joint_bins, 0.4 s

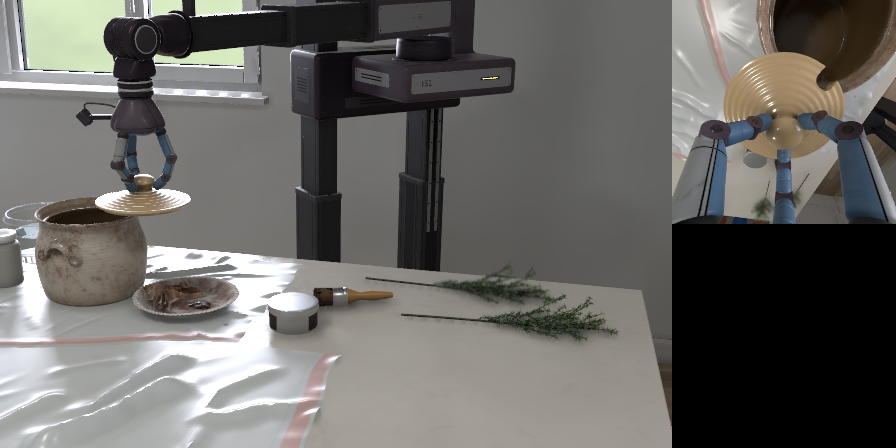R joints 68 239 239 0 -90 171, 393 -851 1135, 0 0 -100, -51 86 0, 34, tips 0 -24 145, 21 13 145, -22 13 146. Torso joints 901. Camera 1819 -1296 1506, -82 48 -29, 51 86 0

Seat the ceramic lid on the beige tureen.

146 136 136 129 128 127 35 128 127 129 128 128 128 128 129 128 128
